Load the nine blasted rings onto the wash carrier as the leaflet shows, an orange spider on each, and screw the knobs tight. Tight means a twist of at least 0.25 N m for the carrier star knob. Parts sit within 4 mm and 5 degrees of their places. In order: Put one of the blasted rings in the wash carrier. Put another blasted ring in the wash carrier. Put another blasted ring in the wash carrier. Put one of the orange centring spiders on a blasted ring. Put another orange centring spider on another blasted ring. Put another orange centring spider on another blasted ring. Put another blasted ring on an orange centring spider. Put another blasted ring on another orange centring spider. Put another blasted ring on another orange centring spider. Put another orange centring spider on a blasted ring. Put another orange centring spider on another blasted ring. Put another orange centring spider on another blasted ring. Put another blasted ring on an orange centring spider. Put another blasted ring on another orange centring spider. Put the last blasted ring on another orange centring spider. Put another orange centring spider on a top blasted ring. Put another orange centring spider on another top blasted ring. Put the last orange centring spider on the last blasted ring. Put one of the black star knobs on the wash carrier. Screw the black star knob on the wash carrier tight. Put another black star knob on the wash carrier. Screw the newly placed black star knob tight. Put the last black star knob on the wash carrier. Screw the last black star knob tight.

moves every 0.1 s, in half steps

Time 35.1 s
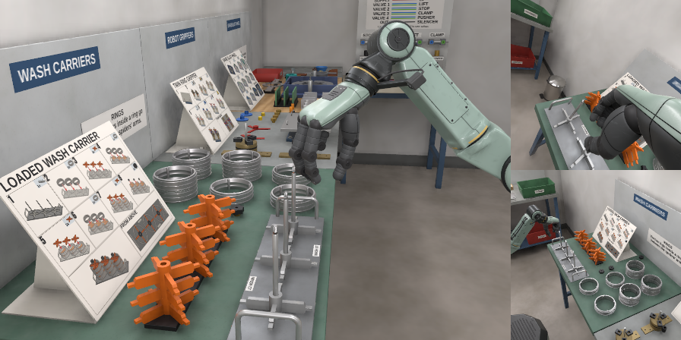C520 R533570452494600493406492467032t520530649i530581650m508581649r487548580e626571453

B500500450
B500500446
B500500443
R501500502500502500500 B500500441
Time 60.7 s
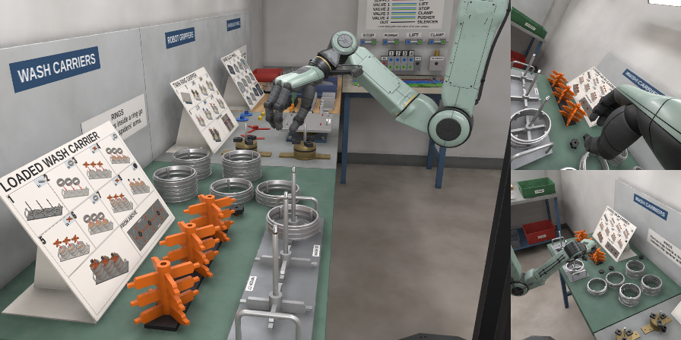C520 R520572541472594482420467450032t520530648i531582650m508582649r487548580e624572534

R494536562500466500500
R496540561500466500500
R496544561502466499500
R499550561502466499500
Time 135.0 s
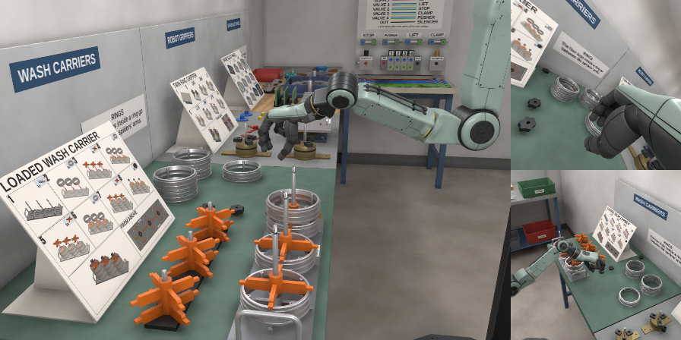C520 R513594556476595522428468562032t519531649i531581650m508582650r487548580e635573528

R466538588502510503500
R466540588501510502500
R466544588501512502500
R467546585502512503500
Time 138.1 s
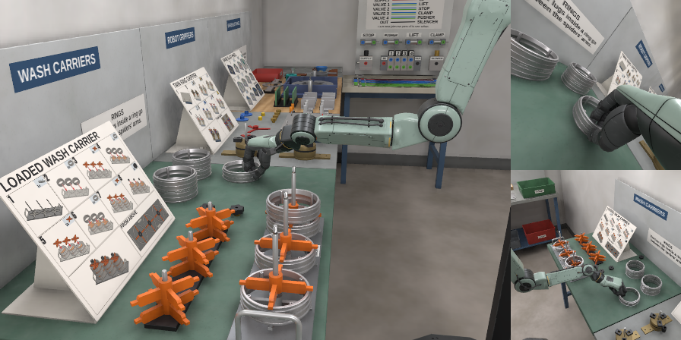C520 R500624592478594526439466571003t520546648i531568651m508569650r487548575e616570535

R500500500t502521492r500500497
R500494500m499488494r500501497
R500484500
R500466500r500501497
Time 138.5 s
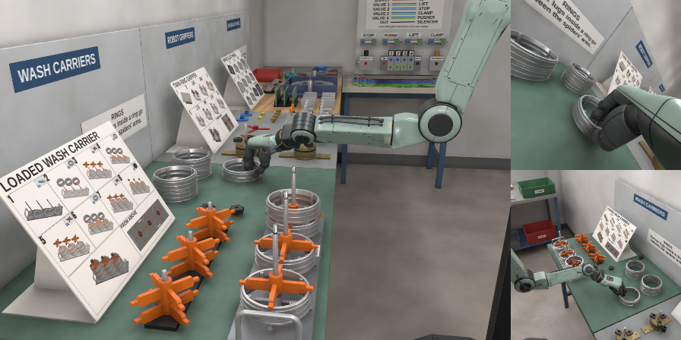C520 R500622592479594526438466571002t520547647i530568650m507569650r487549571e616570535

R501450494
R507436472501498502500r500501497
R511428449501494502500
R517430430500490500500
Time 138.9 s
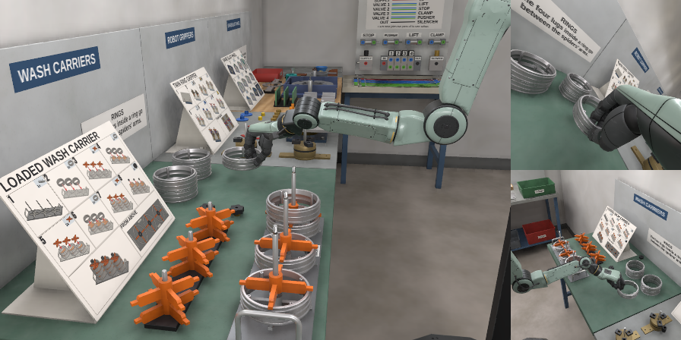C520 R501609586477594526437466570002t520547647i530568650m507569650r487550568e620571534

R522436416500488500500m500487493r500502499
R521442409500488500500
R522448406500488500500
R522454406500488500500
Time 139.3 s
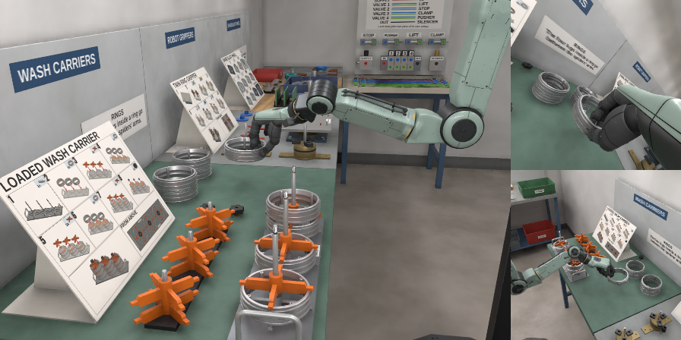C520 R506597567475594523431466564002t520547647i530567650m508569650r486552567e627572530

R523456405500488500500
R524458402500488500500
R523458400500486500500
R523462400500486500500
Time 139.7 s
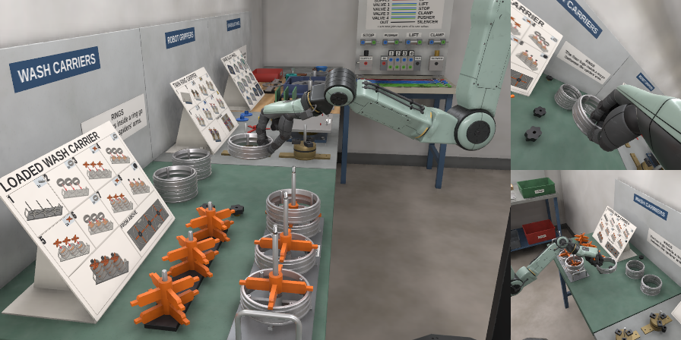C520 R511587545473594522426465557002t520547647i530567650m508569650r486552567e632572528

R523464400498486501500
R523464400497488500500t502519493
R524466399499488498500
R523468398500486500500
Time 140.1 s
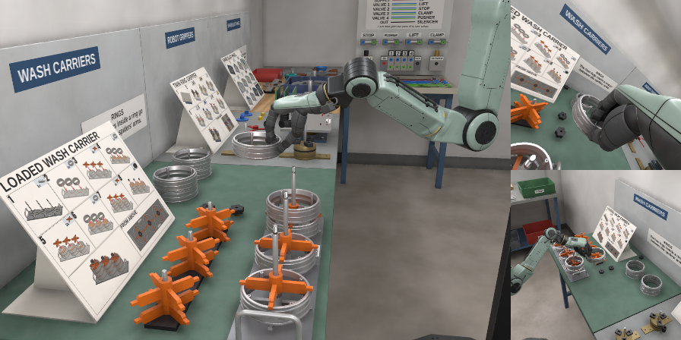C520 R516580523471594519421466550002t520547648i530567650m508569650r486552567e633572526

R523470398500486500500
R525470396500486500500
R523474395497486500500
R523476395497486500500
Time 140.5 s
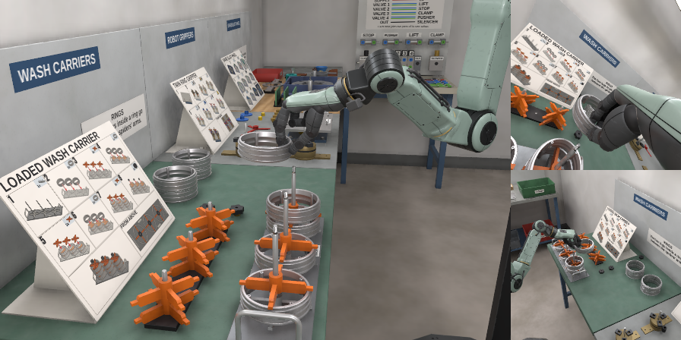C520 R521574500469594515416466542002t520547648i530567650m509569650r486552567e630572522

R523478395500486500500
R523484395500486500500
R523488395500486500500
R523494400499486498500
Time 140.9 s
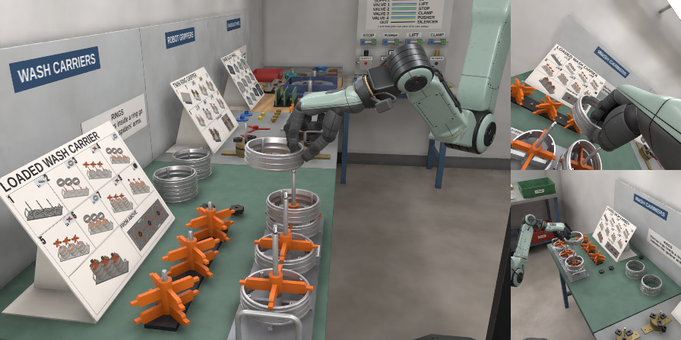C520 R526570477468594513412465533002t520547648i530567650m509569650r486552567e626571515

R521502409497488500500
R517514430498490501500
R513522450500492500500
R507522472
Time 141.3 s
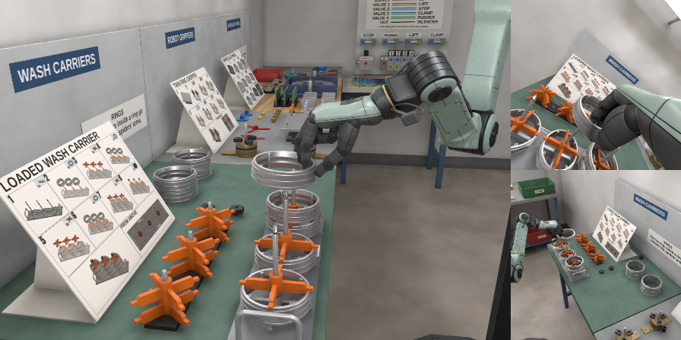C520 R530573461468594510410466526002t520546648i530567650m509569650r486552567e626570510

R503516488
R500510497
hold
hold
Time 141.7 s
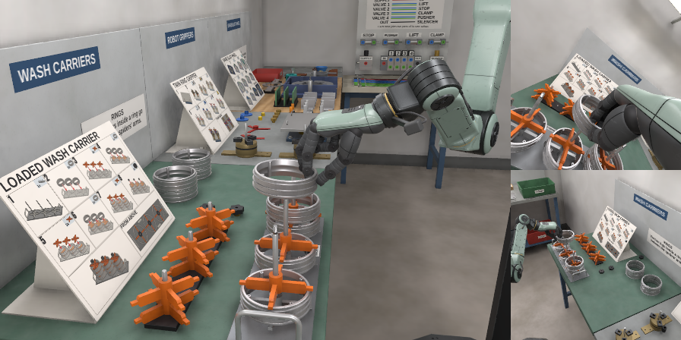C520 R530576460468594510410466526002t520546648i530567650m509569650r486552567e626570510

hold
hold
R500508500499502498500t502519493m498486492
R500524500498506497500
R499548498499508496500
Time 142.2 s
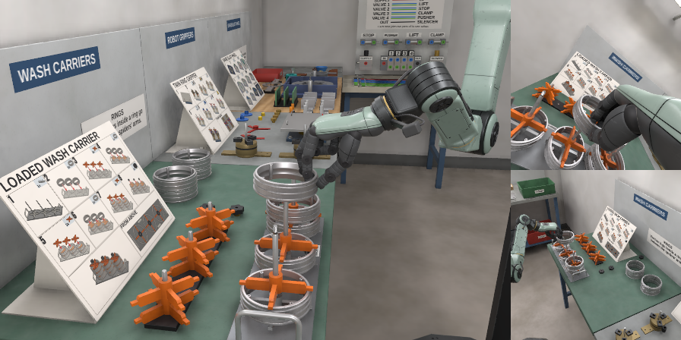C520 R530578460470595509410468528002t519546648i530567650m507568649r486552567e626570510

R499568498499508496500
R500578500
R501576502
R501566502
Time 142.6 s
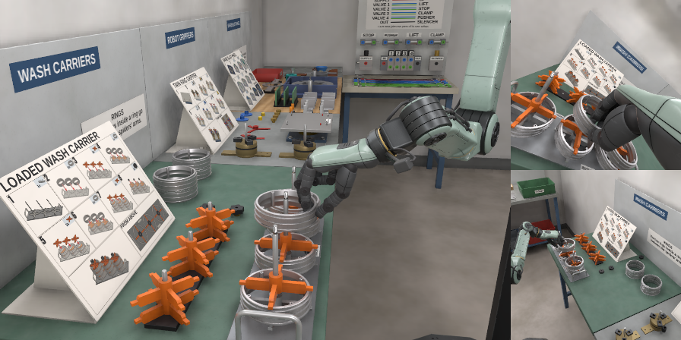C520 R530595459472596510410470532002t519546648i530567650m507568649r486552567e628571513

R501552502
R501538502
R502528499
R502520499500500500500
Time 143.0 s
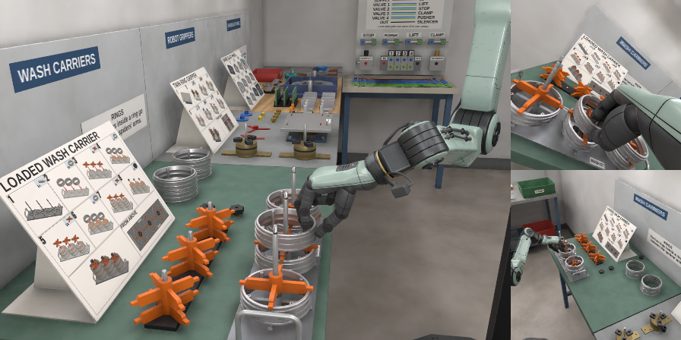C520 R530605459472595510410470532002t519546648i530567650m507568649r486552567e629571514

R500514500
R501508502
R501506502
hold
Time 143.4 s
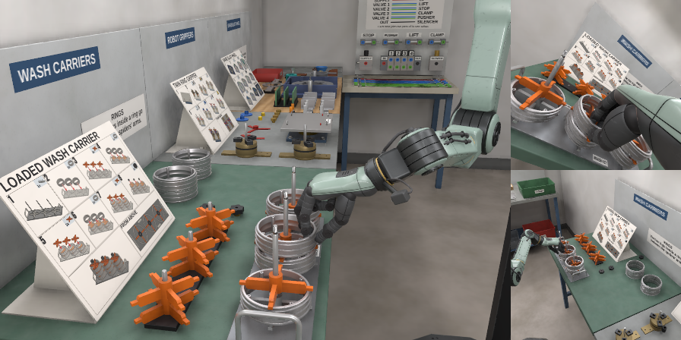C520 R530607459472596510410471532002t519546648i530567650m507568649r486552567e629571514

hold
R500500500500500500500t501510497i499493497m500493497
Rt500499500i500499500m500499500
Ri500501500m500501500
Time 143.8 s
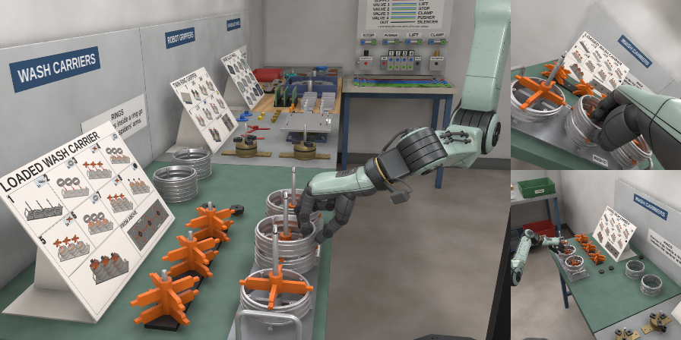C520 R530607459473596510410471532005t519545648i530568651m507570650r486552567e629571514

hold
Rt500499500i500500499m500501499
Ri500501500
Rt500495500i499505500m500504500r500500501
Rt500490500i500510499m500509500r500498505
Rt501489500i500508499m501508500r500499506
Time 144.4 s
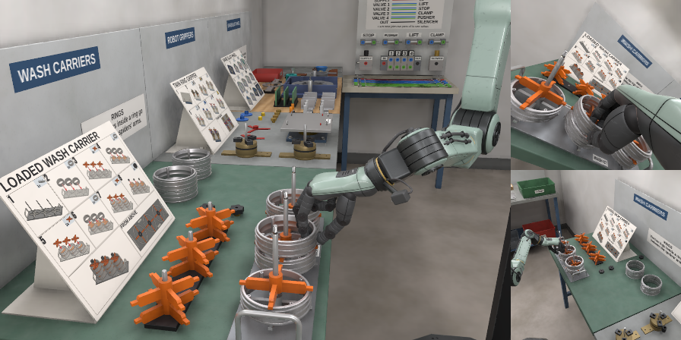C520 R530607459472596510410471532016t519540648i530574650m507575650r487552569e629571514

Rt501495501i501504500m501503500r500499506
R500492500t500498500m501500500r500499506
R500480500t500497500i500503500m500503500r500498505
R500456500t500497500r500498505
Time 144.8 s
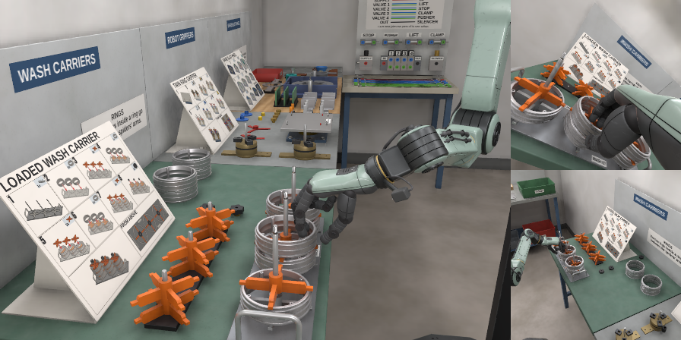C520 R530605459472596510410471532027t519533648i531579650m508579650r487549577e629571514

R500430500i500503500
R496414505
R490408513
R477418530
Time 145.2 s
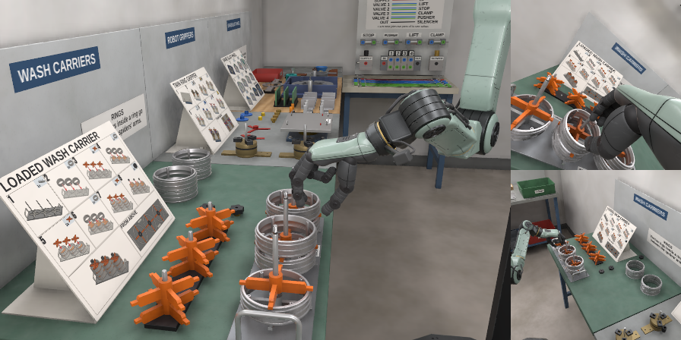C520 R529587461472596509410471532032t519531648i531582650m508582650r487548580e626570512

R463436553500498500500
R451454572
R444470582501498502500
R441486585502498503500
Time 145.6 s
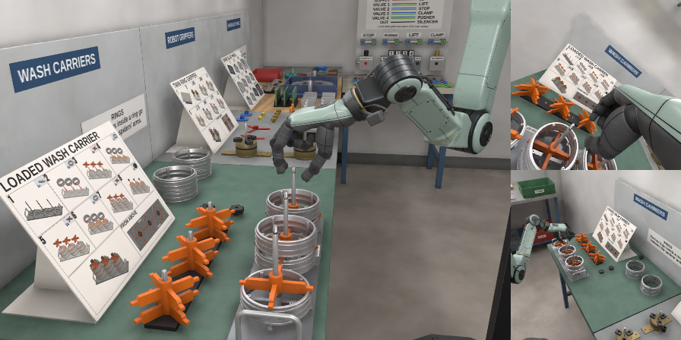C520 R519577475472596509409471530032t519531648i531582650m508582650r487548580e623570514

R441496585502498503500
R441504585500498503500
R441508585500496503500
R442512586
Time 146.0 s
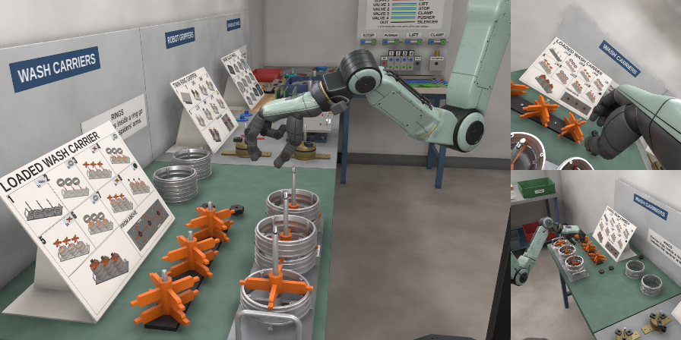C520 R506577494471595508409470528032t519531648i531582650m508582650r487548580e620570519

R441516587502498503500
R441520585
R441522582500498503500
R441524582500498503500
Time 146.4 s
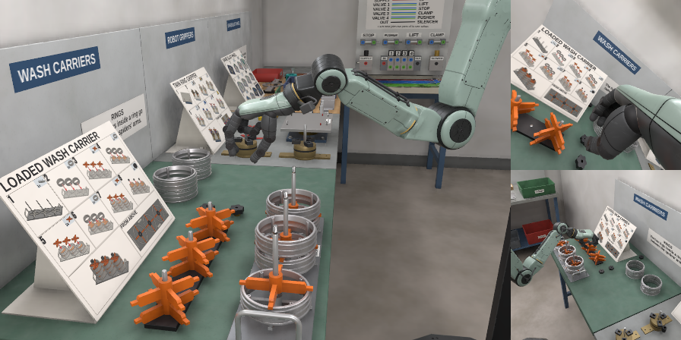C520 R493580513470595508408469526032t519531648i531582650m508582650r487548580e616570523

R443528583501498504500
R443530583501498504500
R443530583501498502500
R443532583501498502500
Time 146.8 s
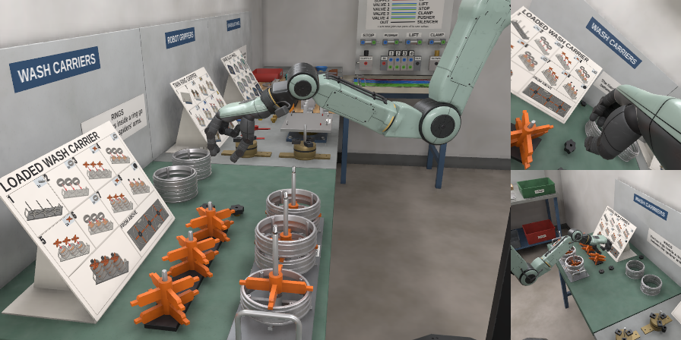C520 R480586532469595508408468524032t519531648i531582650m508582650r487548580e609568527

R443536581500498503500
R445538579500498503500
R445540579
R447542575500498503500
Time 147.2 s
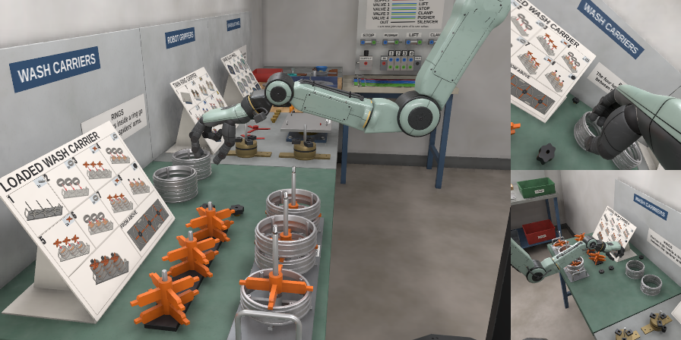C520 R468594550468595508408468522032t519531648i531582650m508582650r487548580e599564533

R452544569501498504500
R459544559501498502500
R470540543501498502500
R479532528
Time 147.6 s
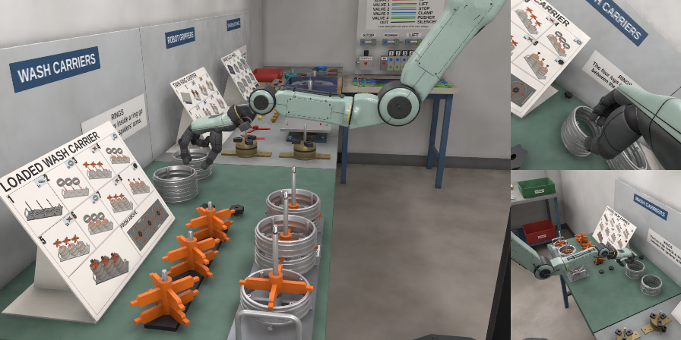C520 R458603563467594507408466520032t519531648i531582650m508582650r487548580e590559539

R490526513
R498516504
R500506500
hold
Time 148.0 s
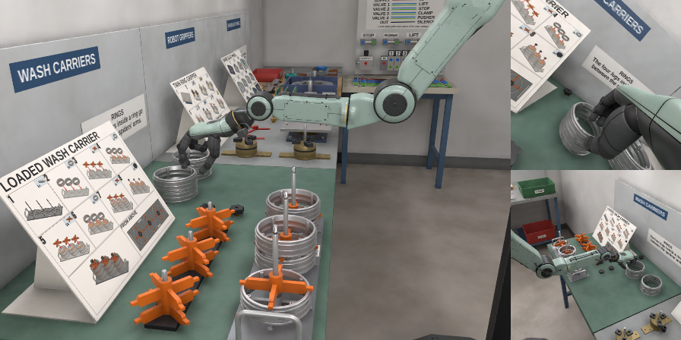C520 R457607565467594508408466520032t519531648i531582650m508582650r487548580e589558540

hold
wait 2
R499512498t500503500i500496500m500497500
R498526497t500505500i500495500m500496500
R499530498i500495500m500496500
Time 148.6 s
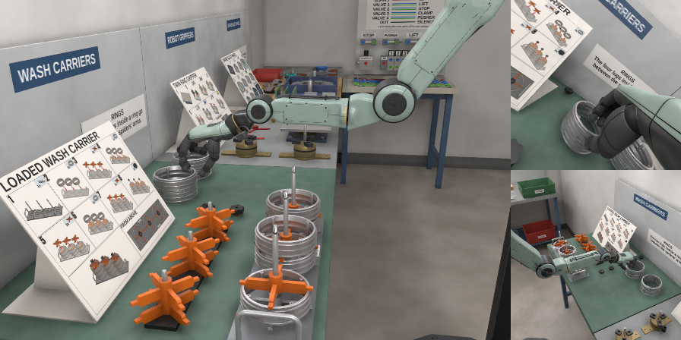C520 R457610565467594508408466520027t520533648i531579650m508580650r487548580e588557540

R500528500t500504500i500495500m500496500
R500522500t500503500i500495500m500496500
R500514500t500503500i500494500m500496500
R500506500t500503500i500494500m500496500
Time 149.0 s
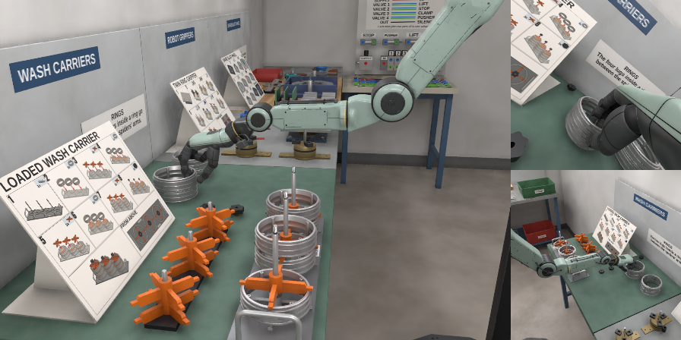C520 R457615565467594508408466520017t520537648i531572650m508575650r487548580e587557541

Rt500503500i500494500m500496500
Rt500504500i500494500m500496500
Rt500504500i500499499m500496500
Rt500501500i500500499m500496500
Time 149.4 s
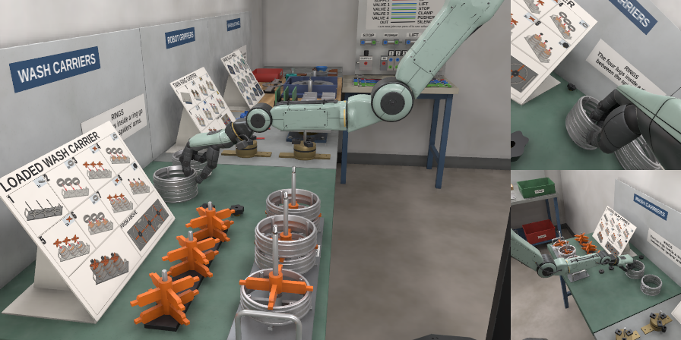C520 R456615565467594508408466520009t520541649i531568651m508570650r487548580e587557541

Rt500499500m500495500
Rt500504499i499496499m500499499
Rt501514496i498492498m500495497r500500497
Rt502524492i498488496m500492495r500500496
